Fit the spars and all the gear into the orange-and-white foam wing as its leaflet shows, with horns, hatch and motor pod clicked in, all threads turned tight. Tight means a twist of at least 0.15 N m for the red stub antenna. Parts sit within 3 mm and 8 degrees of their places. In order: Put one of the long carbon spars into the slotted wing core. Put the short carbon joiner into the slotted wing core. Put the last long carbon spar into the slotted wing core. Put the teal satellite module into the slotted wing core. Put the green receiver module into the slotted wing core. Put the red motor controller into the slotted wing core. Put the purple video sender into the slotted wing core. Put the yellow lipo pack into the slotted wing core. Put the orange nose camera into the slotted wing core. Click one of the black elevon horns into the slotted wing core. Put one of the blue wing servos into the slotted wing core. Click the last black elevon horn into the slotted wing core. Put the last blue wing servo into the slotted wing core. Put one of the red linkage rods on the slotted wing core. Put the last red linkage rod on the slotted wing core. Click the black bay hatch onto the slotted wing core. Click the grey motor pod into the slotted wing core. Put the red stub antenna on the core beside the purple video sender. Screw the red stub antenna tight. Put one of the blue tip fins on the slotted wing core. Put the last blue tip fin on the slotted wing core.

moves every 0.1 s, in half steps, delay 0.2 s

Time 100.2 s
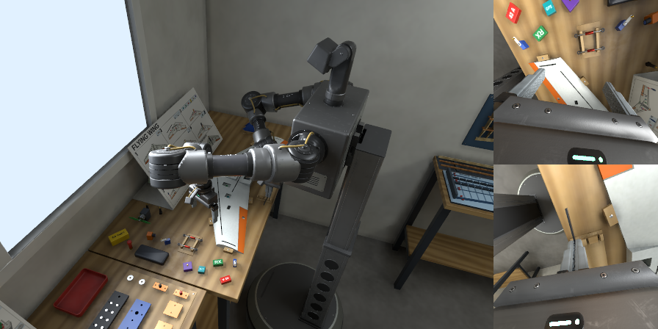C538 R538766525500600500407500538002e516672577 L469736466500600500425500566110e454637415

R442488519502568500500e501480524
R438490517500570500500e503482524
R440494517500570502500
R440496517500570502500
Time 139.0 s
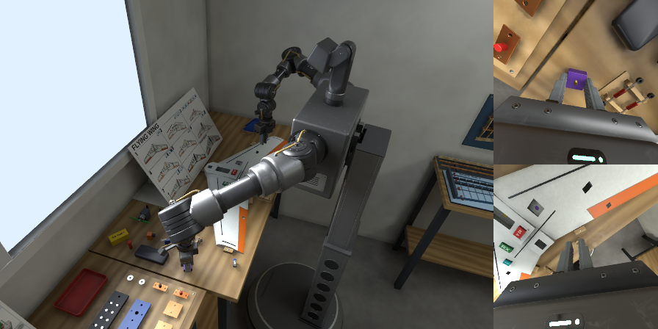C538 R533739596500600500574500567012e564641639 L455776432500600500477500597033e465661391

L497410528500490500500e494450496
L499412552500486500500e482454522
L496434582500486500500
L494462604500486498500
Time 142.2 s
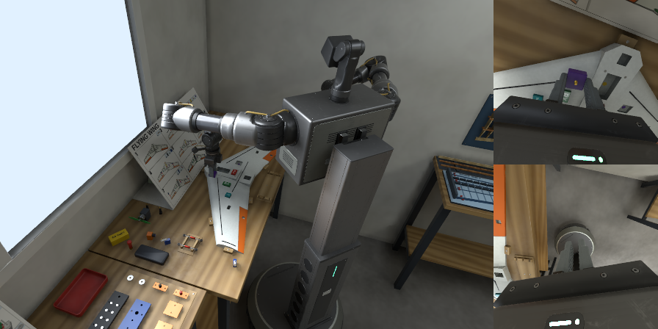C538 R615739608500600500600500505012e667641622 L471760558500600500526500597033e440656518

B500500462
R496498500 B500500471
L498500498 B500500483
R496500500 L496500496
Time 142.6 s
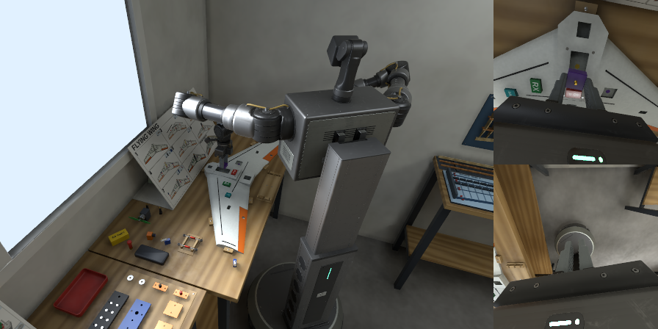C538 R632739604500600500600500491012e686641609 L482760573500600500539500592033e446656540

Le500492502
L498500498
hold
hold
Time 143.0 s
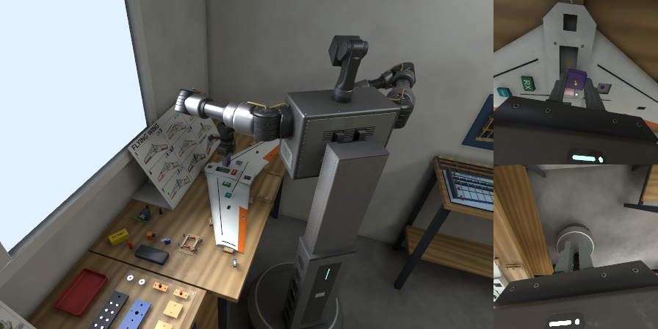C538 R637739602500600500599500487012e690641606 L485760577500600500543500590033e448656544

L504498502
L518492514500496500500
L533486531500492500500
L551488549500490500500
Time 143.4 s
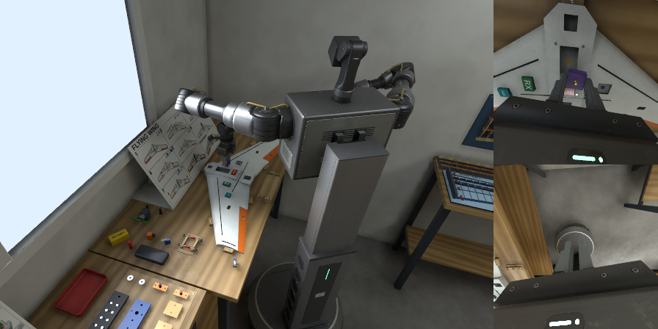C538 R636739602500600500599500487012e689641606 L485760577500600500543500590033e448655544

L563496557500490500500
L561514555500490500500
L551528547500490500500
L531538531500490500500
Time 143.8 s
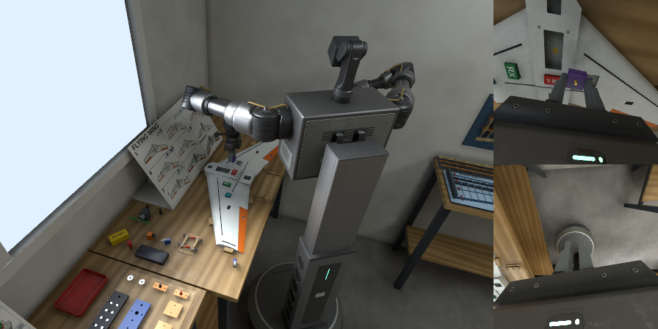C538 R636739602500600500599500487012e689641606 L494758585500600500537500593033e455655553

L516538514502492500500
L504526504
hold
hold
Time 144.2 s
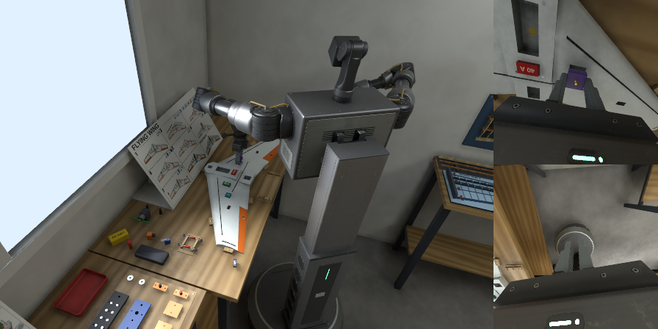C538 R636739602500600500599500487012e689641606 L501764592500600500531500595033e463661559

hold
hold
L498506500
L498510500
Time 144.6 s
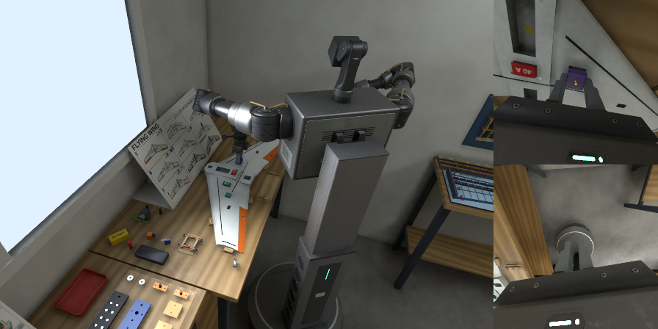C538 R636739602500600500599500487012e689641606 L502766592500600501531499595033e463662559

L500512500498500500500
L500508500
L500506500
L500506500
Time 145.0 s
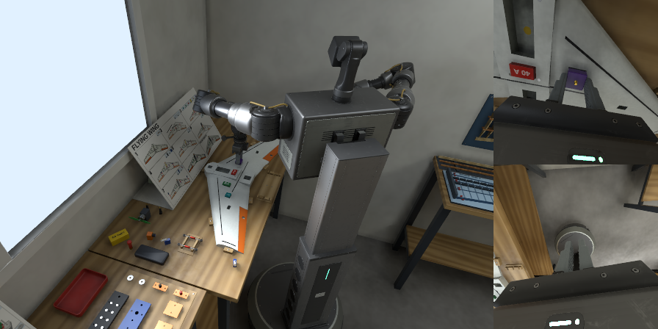C538 R636739602500600500599500487012e689641606 L501767592500600500531500595033e464663560

L500510500
L500512500e506502504
hold
hold
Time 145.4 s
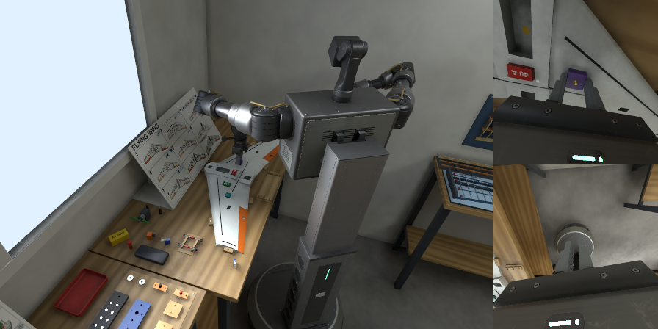C538 R636739602500600500599500487012e689641606 L502769592500600500531500595033e464664560

hold
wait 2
L500500498500500500510
hold
hold
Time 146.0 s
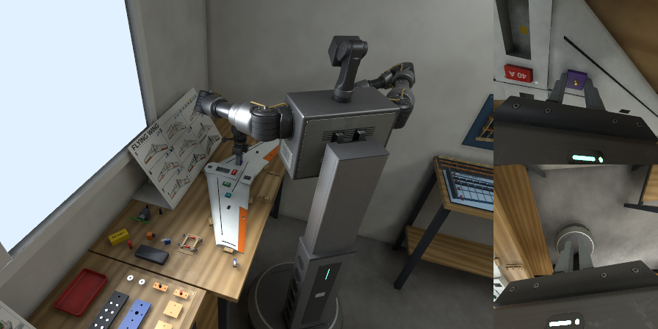C538 R636739602500600500599500487012e689641606 L502770593500600500531500595033e465664560

L500500500
hold
hold
L494472492500498502500
L486446480502496502513
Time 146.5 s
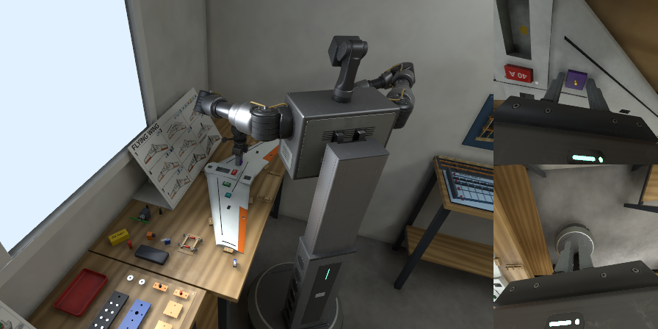C538 R636739602500600500599500487012e689641606 L501770592500600500531500595043e465664560

L467444453502490504500
L450464423502486506500
L438482405500482506500
L434490402500482506500
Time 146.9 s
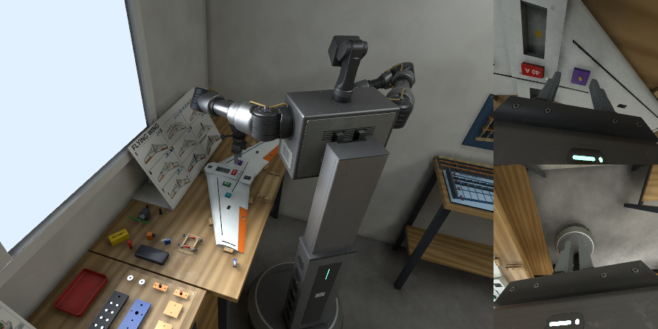C538 R636739602500600500599500487012e689641606 L500763590499600501529500596055e460659557

L434496404500482506500e444488427
L436498405500482506500
L436500403500482506500
L436500401500482508500
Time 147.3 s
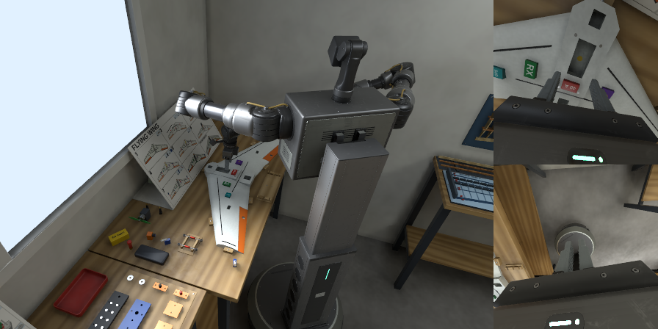C538 R636739602500600500599500487012e689641606 L486760570494600501516500599056e447657542

L436500403500482508500
L434500404500482508500
L432500404500482506500
L432500406500484506500
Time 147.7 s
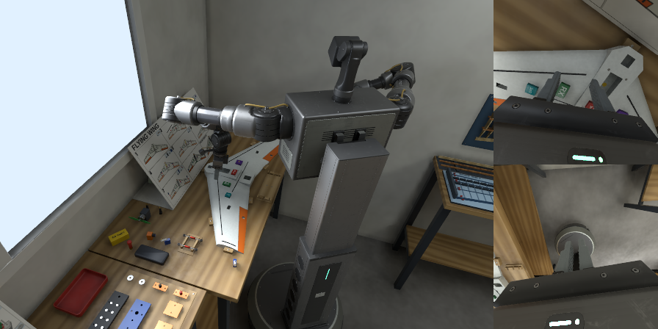C538 R636739602500600500599500487012e690641606 L473759551489599500503500600056e437656525

L430500406498484506500
L426500408498482508500
L422498410498482508500
L420498414500482508500
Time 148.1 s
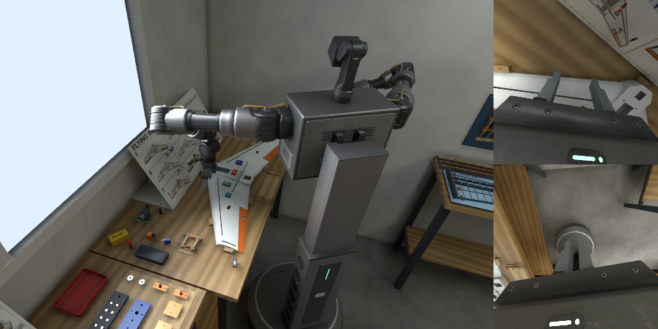C538 R636739602500600500599500487012e690641606 L459760532485599499492500600056e430655502

L416498416498482506500
L416500418498482506500
L414498422498482508500
L412498424498482508500
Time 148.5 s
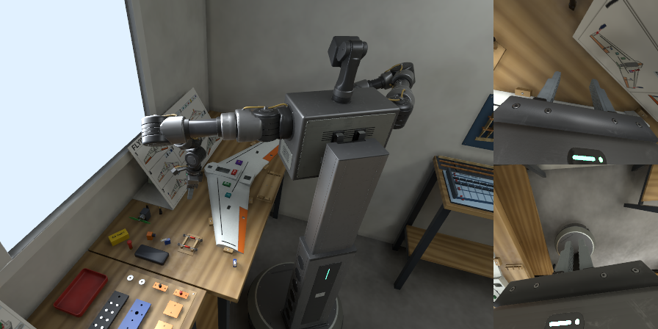C538 R636739602500600500599500487012e690641606 L445759517481598496481500598056e430651479

L410498428498482508500
L410498428498484506500
L408498428498484506500
L408498430498482508500
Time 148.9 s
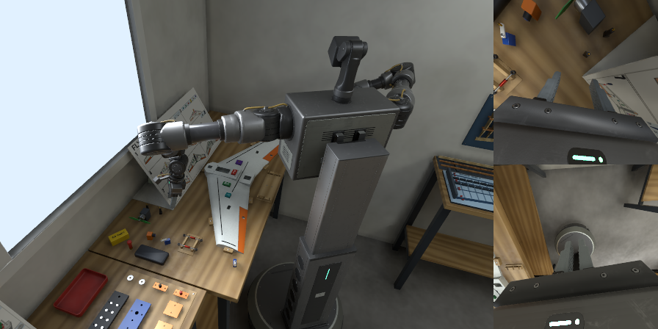C538 R636739602500600500599500487012e690641606 L427759502477597492468501595056e432648463

L408500430498482508500e511496472
L408500428498482508500e508500482
L408504430498482506500e504504494
L410508428496482506500
